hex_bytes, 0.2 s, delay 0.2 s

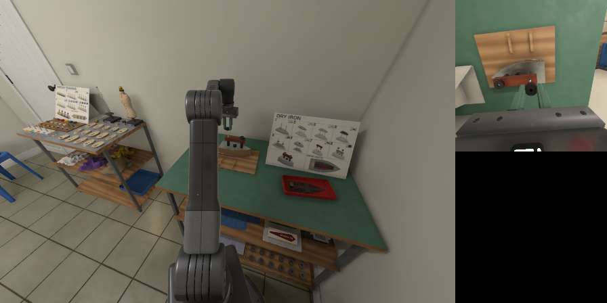R 0 415 793, 0 100 0, -96 0 30, 23. Camera 603, 0 60 80, 100 0 0

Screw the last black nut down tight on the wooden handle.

800800800800800800FEB
